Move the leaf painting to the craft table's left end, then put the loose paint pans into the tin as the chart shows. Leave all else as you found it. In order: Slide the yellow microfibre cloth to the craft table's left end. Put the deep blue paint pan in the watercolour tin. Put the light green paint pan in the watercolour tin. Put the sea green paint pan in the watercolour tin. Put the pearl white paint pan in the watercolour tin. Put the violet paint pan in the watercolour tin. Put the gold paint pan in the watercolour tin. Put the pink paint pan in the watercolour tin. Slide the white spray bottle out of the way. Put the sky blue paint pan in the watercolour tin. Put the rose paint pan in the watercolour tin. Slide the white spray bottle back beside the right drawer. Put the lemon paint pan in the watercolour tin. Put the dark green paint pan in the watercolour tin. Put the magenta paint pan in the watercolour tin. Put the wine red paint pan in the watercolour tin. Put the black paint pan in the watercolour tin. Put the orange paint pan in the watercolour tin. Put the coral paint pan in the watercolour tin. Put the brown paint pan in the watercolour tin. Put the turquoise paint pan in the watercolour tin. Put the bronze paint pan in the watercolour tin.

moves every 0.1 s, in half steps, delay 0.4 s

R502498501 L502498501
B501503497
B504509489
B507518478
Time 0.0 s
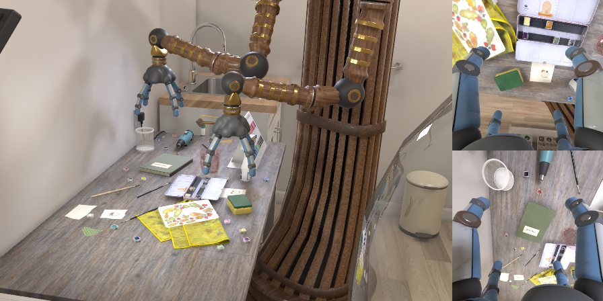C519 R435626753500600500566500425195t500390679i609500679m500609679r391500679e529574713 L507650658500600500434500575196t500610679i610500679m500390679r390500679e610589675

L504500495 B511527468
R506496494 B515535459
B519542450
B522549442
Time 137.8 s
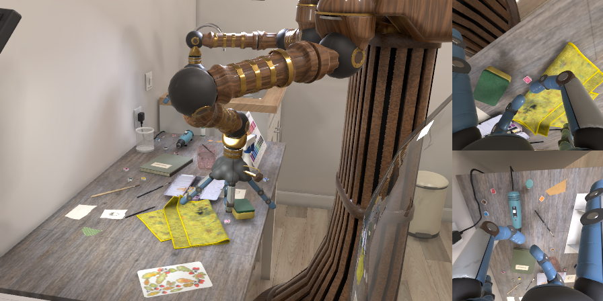C519 R468633810500600500551500414020t500480663i644500660m500520663r354500657e572560810 L505672611494600500505500400021t500520663i646500658m500479663r357500660e482558521

hold
hold
hold
Le515528485
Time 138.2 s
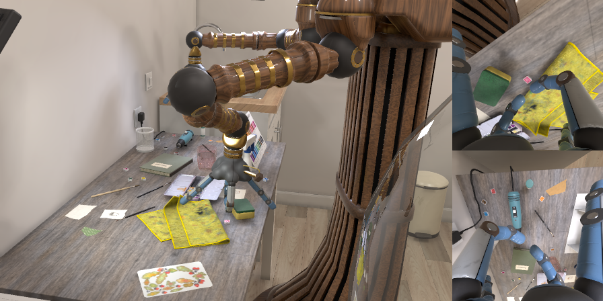C519 R468633810500600500551500414020t500480663i644500660m500520663r354500657e572560810 L505672611494600500505500400021t500520663i646500658m500479663r357500660e482558522

Le530554469
Le537564466
Le537562470
Le539562474
Le540562478
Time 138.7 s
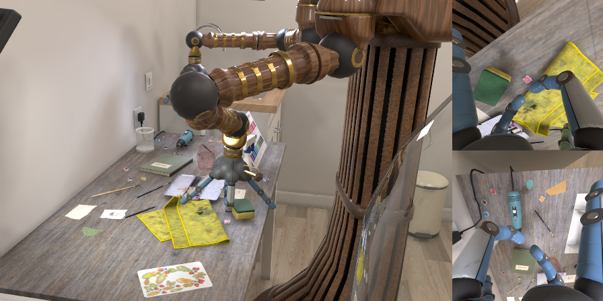C519 R468633810500600500551500414020t500480663i644500660m500520663r354500657e572560810 L505672612494600500505500400021t500520663i646500658m500479663r357500660e483560520

Le542562481
Le542562486
Le545564487
Le548564490
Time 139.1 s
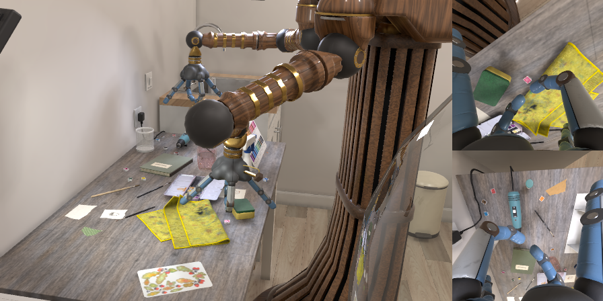C519 R468633810500600500551500414020t500480663i644500660m500520663r354500657e572560810 L505672611494600500505500400021t500520663i646500658m500479663r357500660e492574513

Le548562494
Le547560497
Le539552500
hold
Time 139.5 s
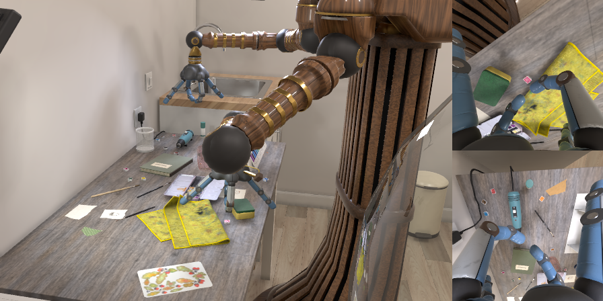C519 R468633810500600500551500414020t500480663i644500660m500520663r354500657e572560810 L505672612494600500505500400021t500520663i646500658m500479663r357500660e502587509

L501500497
hold
hold
L501516497500498500500
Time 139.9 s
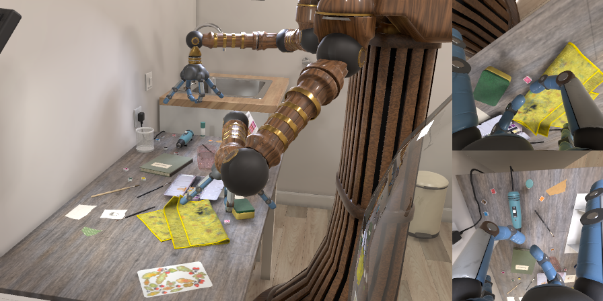C519 R468633810500600500551500414020t500480663i644500660m500520663r354500657e572560810 L505672612494600500505500400021t500520663i646500658m500479663r357500660e512600507

L501534497
L499542498500496500500
L499542498
L501534497
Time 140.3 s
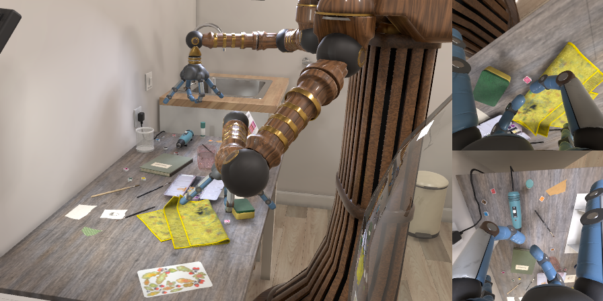C519 R468633810500600500551500414020t500480663i644500660m500520663r354500657e572560810 L505673611494600500505500400021t500520663i646500658m500479663r357500660e513601508

L503524497
L501512497
hold
hold
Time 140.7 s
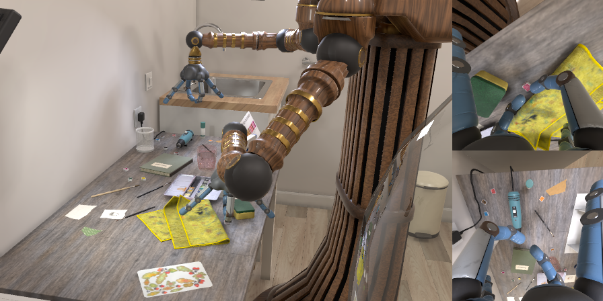C519 R468633810500600500551500414020t500480663i644500660m500520663r354500657e572560810 L505681611494600499507500400021t500520663i646500658m500479663r357500660e515603508

hold
Lt500495500m500505500r497500497
hold
Lt500495500m500506500
Lt500495500m500506499r497500497
Lt500495500m500506499
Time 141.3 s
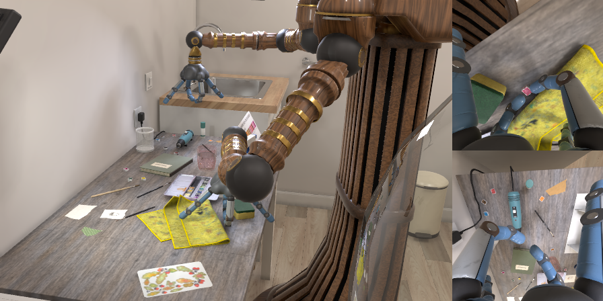C519 R468633810500600500551500414020t500480663i644500660m500520663r354500657e572560810 L505684611494600499507500400021t500520663i646500658m500479663r357500660e515604508

Lt500499499m500502499
Lt500499498i498500502m500503497r498500498
L502502499i497500503r500500499
Li496500503r501500500
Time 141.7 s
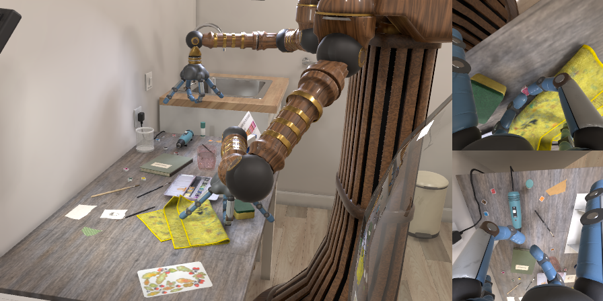C519 R468633810500600500551500414020t500480663i644500660m500520663r354500657e572560810 L505684611494600499507500400009t500514663i646500658m500485663r357500661e515604508

hold
Li498500502
Li496500503r496500496
hold
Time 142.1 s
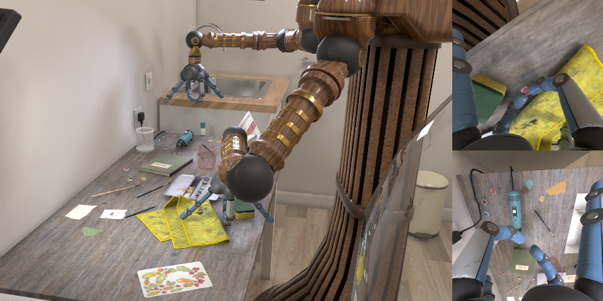C519 R468633810500600500551500414020t500480663i644500660m500520663r354500657e572560810 L505684611494600499507500400009t500514663i644500659m500486663r359500662e515604508

L502494499
L502482499
L499464507
L494448520502502499500
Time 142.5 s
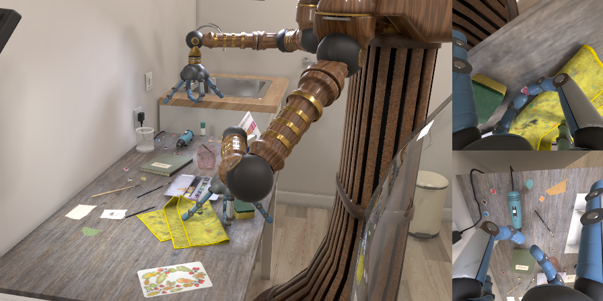C519 R468633810500600500551500414020t500480663i644500660m500520663r354500657e572560810 L505684611494600499507500400009t500514663i642500661m500485663r364500666e515604508

L486442548504506498500
L474448579504508498500
L465464603504510498500
L461480615505510498500
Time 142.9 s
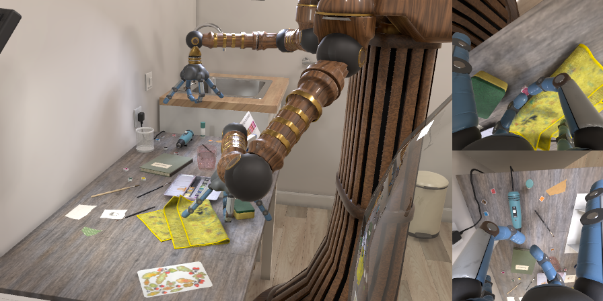C519 R468633810500600500551500414020t500480663i644500660m500520663r354500657e572560810 L505682611494600499507500400009t500514663i637500665m500485663r365500667e514603509

L463492619505512498500
L463498619507514497500
L460500618508512499500
L460500618508512499500
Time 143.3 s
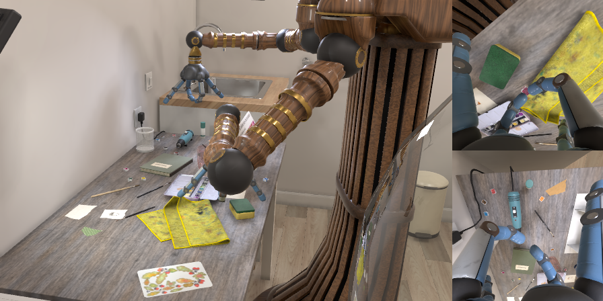C519 R468633810500600500551500414020t500480663i644500660m500520663r354500657e572560810 L499669628495600502501502400009t500514663i637500664m500485663r365500667e503605523

L461500620508514499500
L461502620508512499500t500498498i499500501m500502499e465486605
L463510615508510499500e473484602
L465520603506508499500e485490594
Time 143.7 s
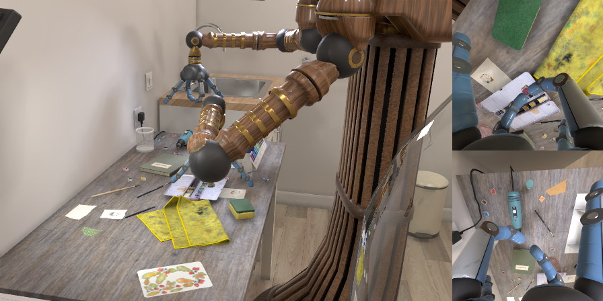C519 R468633810500600500551500414020t500480663i644500660m500520663r354500657e572560810 L490669655499600506492506400009t500514663i637500664m500486663r365500667e491608547

L471526583506506499500e494496577
L480530559507504501500e500500555
L489524535505502502500
L495512513
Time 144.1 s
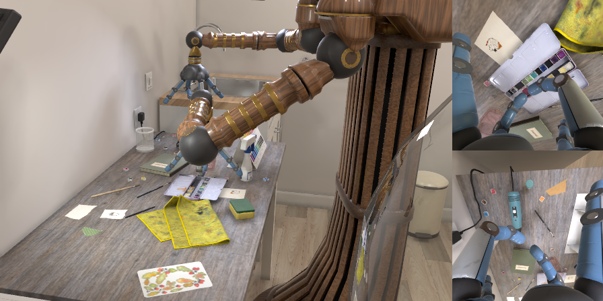C519 R468633810500600500551500414020t500480663i644500660m500520663r354500657e572560810 L482670681503600509483509402009t500514663i637500665m500485664r365500667e484605571

hold
hold
hold
hold
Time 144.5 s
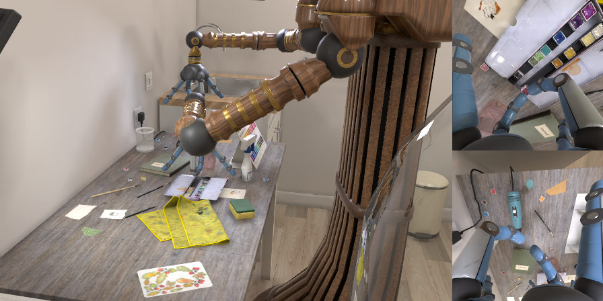C519 R468633810500600500551500414020t500480663i644500660m500520663r354500657e572560810 L478675695505599511480511403009t500514663i636500665m500485664r365500667e483604584

hold
hold
L499512498502500499500
L497526497503500497500
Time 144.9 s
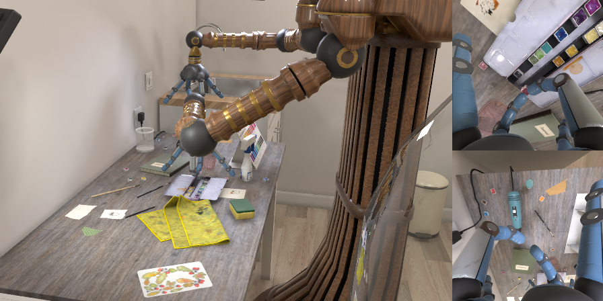C519 R468633810500600500551500414020t500480663i644500660m500520663r354500657e572560810 L477676696504599512480513403009t500514663i636500665m500485664r365500667e483604584

L497524499
L499514498
L501508497
L501506497
L499502498
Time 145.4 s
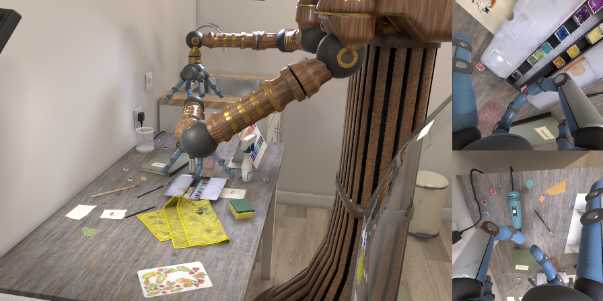C519 R468633810500600500551500414020t500480663i644500660m500520663r354500657e572560810 L477679696505599513480514403009t500514663i636500665m500485664r365500667e484606583

L496500500
hold
hold
L500500500
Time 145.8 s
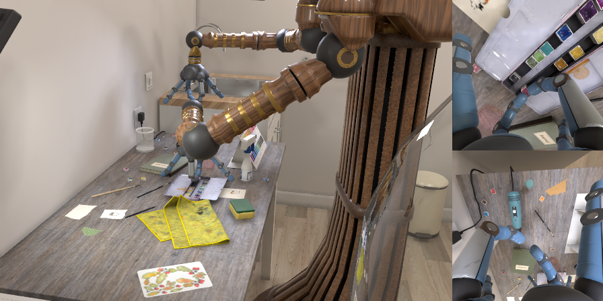C519 R468633810500600500551500414020t500480663i644500660m500520663r354500657e572560810 L476682696506599513480514403009t500514663i636500665m500485664r365500667e485607583

hold
L502500499495500502500
L504500500490500507500t500499500m500503498
L507500501486500508500
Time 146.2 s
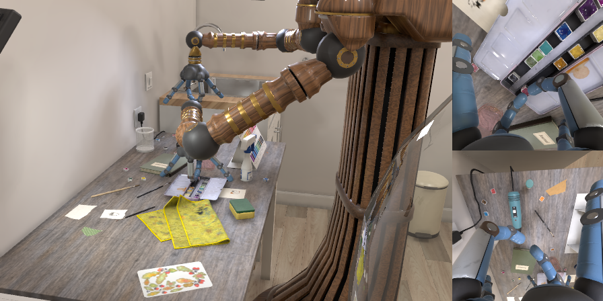C519 R468633810500600500551500414020t500480663i644500660m500520663r354500657e572560810 L476682697506599513480514403009t500514663i636500665m500485664r365500667e485607584

L506498499485500506500
L504498500489500505500
L502498499496500502500
L501498497
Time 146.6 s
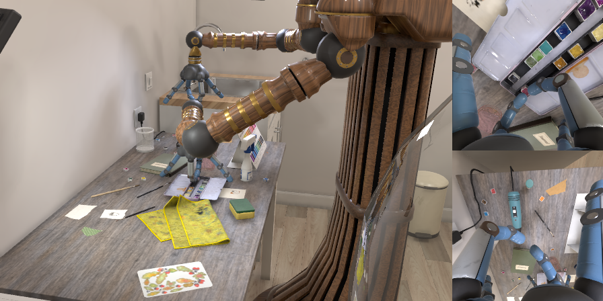C519 R468633810500600500551500414020t500480663i644500660m500520663r354500657e572560810 L475683697504599510480511403009t500514663i636500665m500485664r365500667e485606587

hold
hold
Lt500499499m500502499r497500497
Lt500499500m500501500r499500499
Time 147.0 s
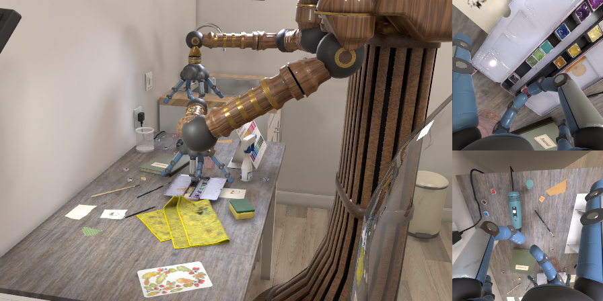C519 R468633810500600500551500414020t500480663i644500660m500520663r354500657e572560810 L476683697500600502480502402009t500514663i636500665m500486664r365500667e484604592

Lt500501500m500499500r499500499
Lt500502500m500498500
Lt500503500m500497500
Lt500506500i505500496m500494500r493500495
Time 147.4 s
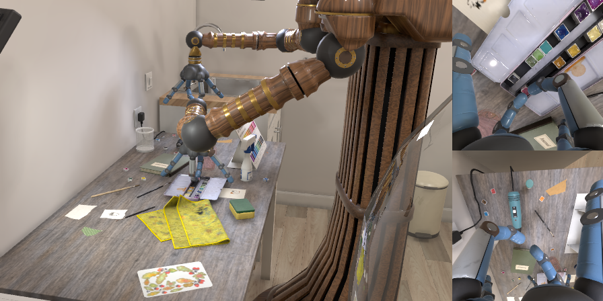C519 R468633810500600500551500414020t500480663i644500660m500520663r354500657e572560810 L476683697500600502480502402009t500514663i636500665m500486664r366500668e484604591

Li507500494m500496499r494500496
Lt500503499i507500494r489500491
Li505500496r490500492
Li503500497r492500493
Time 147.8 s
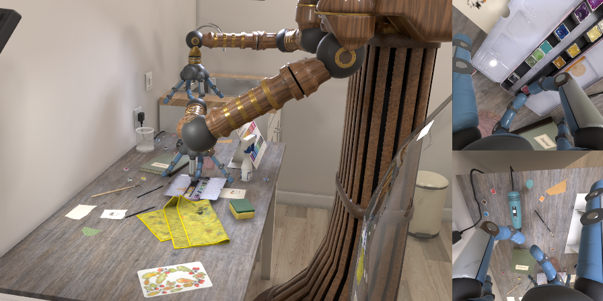C519 R468633810500600500551500414020t500480663i644500660m500520663r354500657e572560810 L476683697500600502480502402013t500516663i636500665m500484664r369500670e484604591

L501492497r495500496
L501482497i501500499
L502466499500504500500
L502444499500516500500e480468504
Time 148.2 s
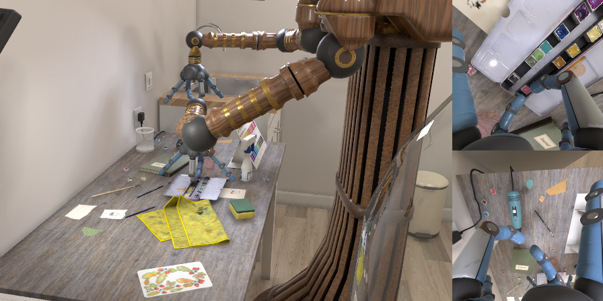C519 R468633810500600500551500414020t500480663i644500660m500520663r354500657e572560810 L476683697500600502480502402021t500521663i645500659m500480663r357500661e484604591

L504418498500530500500e471450504
L501394497500548500500e466434506
L504380498497562499500
L506380499497568499500
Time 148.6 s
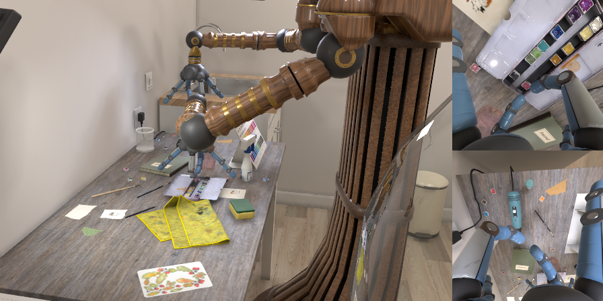C519 R468633810500600500551500414020t500480663i644500660m500520663r354500657e572560810 L476679697500600502479502402021t500521662i646500657m500480663r354500658e483603591

L516390502499570498500
L530400504500570500500e478434519
L551418506498570501500e483440525
L576442508498570501500e492460532
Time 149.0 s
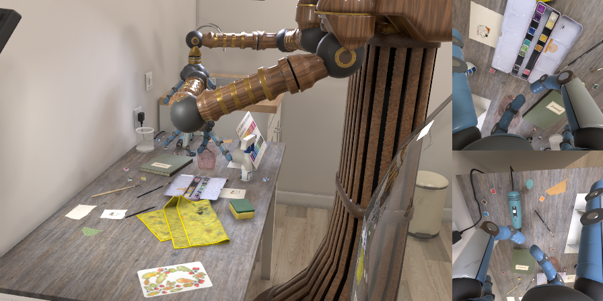C519 R468633810500600500551500414020t500480663i644500660m500520663r354500657e572560810 L476654697500600501441501419021t500521662i646500657m500480663r354500658e476589591

L595466513499568498500e499476538
L607484514499568498500
L611492514500568500500
L616496515500564500500
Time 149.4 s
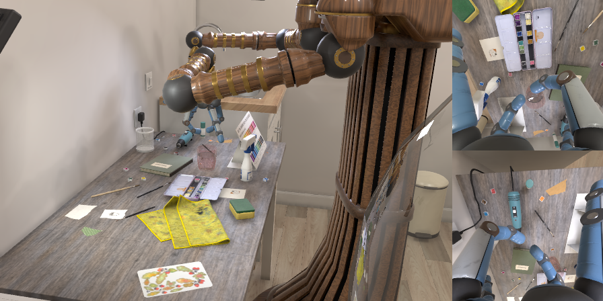C519 R468633810500600500551500414020t500480663i644500660m500520663r354500657e572560810 L484635698500600501408500461021t500521663i646500657m500480663r354500658e471575594

L610498513500554500500e512494558
L594500511500540500500e512494552
L567498508499524498500
L533498501
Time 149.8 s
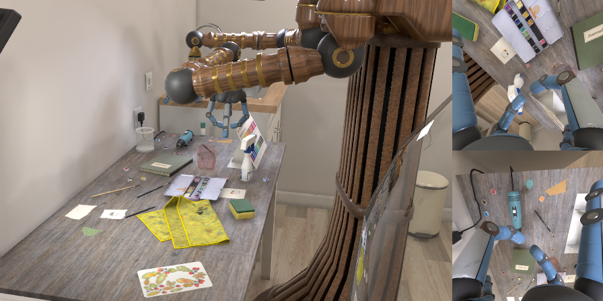C519 R468633810500600500551500414020t500480663i644500660m500520663r354500657e572560810 L508631701500600500401500513021t500521662i646500657m500480663r354500658e471571602

L510500498501502497500
L501500497
hold
hold
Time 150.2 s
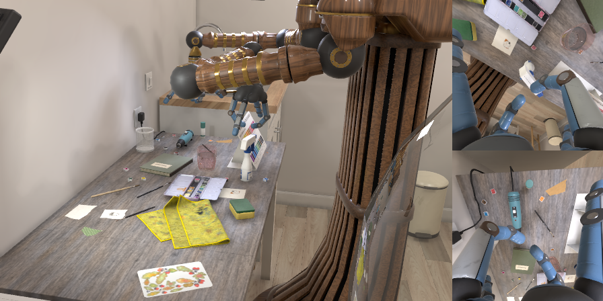C519 R468633810500600500551500414020t500480663i644500660m500520663r354500657e572560810 L525631703499600500407500538021t500521662i646500657m500480663r354500658e474570613

hold
hold
hold
Lt500504500m500495500
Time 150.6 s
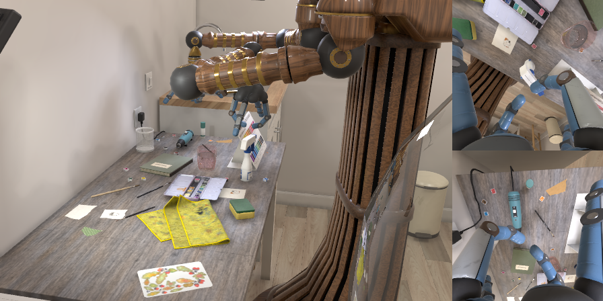C519 R468633810500600500551500414020t500480663i644500660m500520663r354500657e572560810 L526631703501600500408500539021t500521662i646500657m500480663r354500658e474571613

Lt500510500m500489500
Lt500514503m500484504
Lt500511504
hold
hold
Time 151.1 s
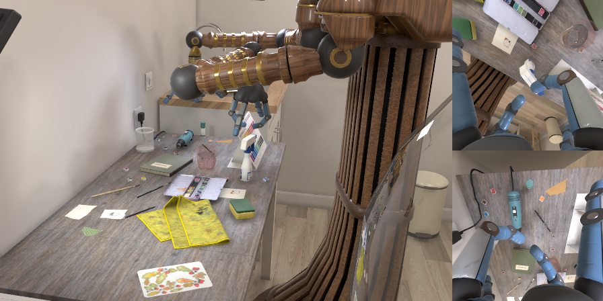C519 R468633810500600500551500414020t500480663i644500660m500520663r354500657e572560810 L526631703501600500408501539026t500523662i646500657m500478663r354500658e474571613

L503508501500502500500t500501501
L501526506501510502500
L500542509501514502500
L501550506500510500500
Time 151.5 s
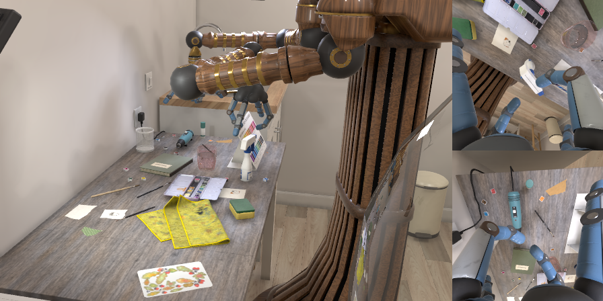C519 R468633810500600500551500414020t500480663i644500660m500520663r354500657e572560810 L526631703501600500408501539053t500536666i646500657m500464666r354500658e474571613

L501552502
L501542497
L500528496
L501516497e503504501
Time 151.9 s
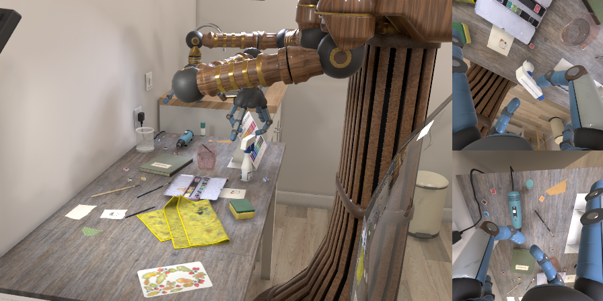C519 R468633810500600500551500414020t500480663i644500660m500520663r354500657e572560810 L526637705500600500410500544054t500536667i646500657m500463666r354500658e475573614

L504510498e501498502
hold
hold
hold
